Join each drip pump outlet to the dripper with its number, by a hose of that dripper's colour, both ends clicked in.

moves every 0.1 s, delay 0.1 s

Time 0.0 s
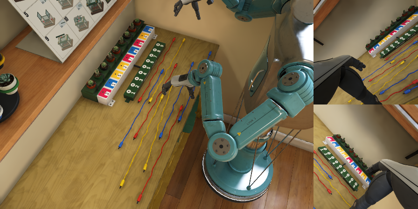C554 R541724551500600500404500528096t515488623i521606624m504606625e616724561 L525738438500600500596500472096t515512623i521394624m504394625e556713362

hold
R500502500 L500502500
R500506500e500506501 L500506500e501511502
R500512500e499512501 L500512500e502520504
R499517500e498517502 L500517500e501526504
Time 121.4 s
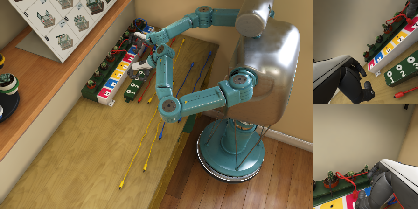C554 R466775549442580487461486591027t516518607i516576607m506544572e566741571 L477770484482595473598514485008t517470605i518437607m506457573e515742420

R502487509513490490500 L498506506484506496500e495492518
R502489511513490490500 L499506506484506496500
R501491513513491490500 L499505506485506496500
R501492514512491490500 L499503503491504497500
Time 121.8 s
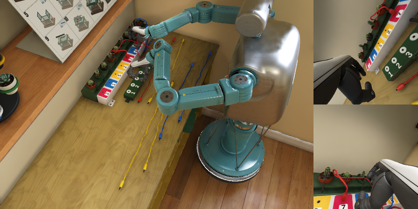C554 R468770554456590497446476581027t516518606i516576607m506544574e565735573 L476772486484586452596503474011t518472606i517434607m506457574e513739428

R501493514512491490500 L499502500497501499500
R500494514513491490500
R499496514513491490500 L500500500
R499497515513491490500e499488498
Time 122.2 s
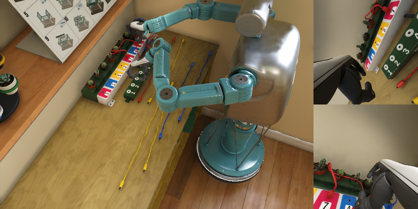C554 R468767560470595510432472567027t516518606i516576607m506544574e565730573 L476773486484584448596500472011t518472606i517434607m506457574e513738431

R500497515513491489500
R500496515513491490500
R500497515513490490500
R499497516513490490500
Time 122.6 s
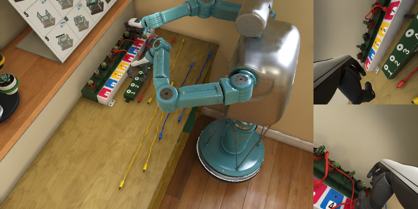C554 R469766568483595525419472552027t516518606i516576607m506544574e565726572 L476773486484584448596500472011t518472606i517434607m506457574e513738431

R499497515513491490500
R500497514512491490500
R500497514511492490500
R500498509508495494500
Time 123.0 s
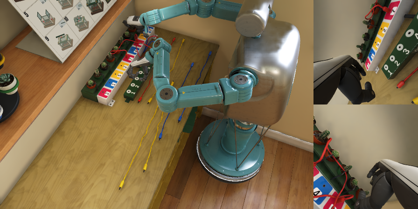C554 R469764575493591540409478535027t516518606i516576607m506544574e565724571 L476773486484584448596500472011t518472606i517434607m506457574e513738431

hold
R500500500
hold
B499501499
B495506494
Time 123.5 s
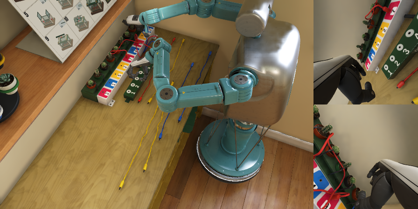C554 R469764576495589545407479531027t516518606i516576607m506544574e564724570 L476773486484584448596500472011t518472606i517434607m506457574e513738431

B488515485
B480525474
B473535465
B468542459
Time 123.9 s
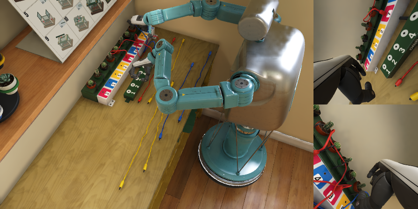C554 R478764576498589545409479537027t516518606i516576607m506544574e570724566 L479773485481584449594500466011t518472606i517434607m506457574e513738429

B465546455
B464547453
B465546453
B468542457
